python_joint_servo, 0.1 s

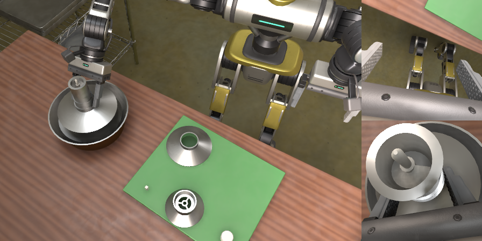R joints 126 91 -119 111 -104 62 25, 468 -446 992, 62 -2 -78, -3 -100 0, 61. L joints 127 41 -94 101 -58 105 -118, 382 168 1139, 0 0 -100, 0 -100 0, 110. Torso joints 369. Base. Camera 893 12 1745, -51 -19 -84, -35 94 0
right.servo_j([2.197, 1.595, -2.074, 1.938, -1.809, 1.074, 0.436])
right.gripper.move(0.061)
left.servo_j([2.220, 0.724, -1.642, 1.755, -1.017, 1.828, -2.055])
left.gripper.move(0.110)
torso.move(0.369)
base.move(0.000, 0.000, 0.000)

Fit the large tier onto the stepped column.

right.servo_j([2.194, 1.596, -2.077, 1.939, -1.813, 1.068, 0.438])
right.gripper.move(0.082)
left.servo_j([2.220, 0.723, -1.642, 1.754, -1.017, 1.828, -2.055])
